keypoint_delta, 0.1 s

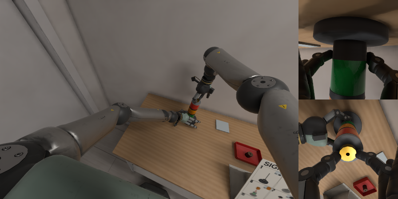R 319 545 498, 0 100 1, 80 -1 59, 23, tips 0 -21 144, 23 89 140, 0 19 146, -23 77 145. L 314 735 496, 73 55 39, -47 0 88, 51, tips 0 37 145, 23 -90 140, 0 -32 146, -23 -78 145. Base. Camera 778, 0 74 68, 100 0 0

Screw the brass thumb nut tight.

R498500501490500511512500487t500499500i500500500m500501500r500500500 L500500500508500487494500513t500480495i500500500m500531489r500499500 B500500500
